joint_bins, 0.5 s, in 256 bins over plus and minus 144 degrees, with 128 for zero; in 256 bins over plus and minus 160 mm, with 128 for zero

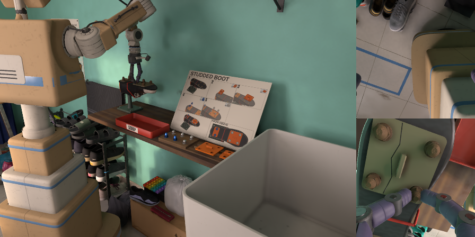R joints 123 27 -128 92 -66 27 -19, 437 -275 940, 0 1 -100, -99 17 0, 7, tips 0 -12 145, 0 12 146. L joints 2 16 -35 120 34 -115 94, 272 218 726, 0 0 -100, 0 -100 0, 126, tips 0 75 146, 0 -74 147. Torso joints 461. Base. Camera -911 -860 1269, 91 24 -35, 25 -97 0

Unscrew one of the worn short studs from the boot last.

128 128 127 128 128 128 76 0 128 128 128 128 128 128 128 128 128 128 128 128 128 255 128 128 128 128 128 128 128 128 128 128
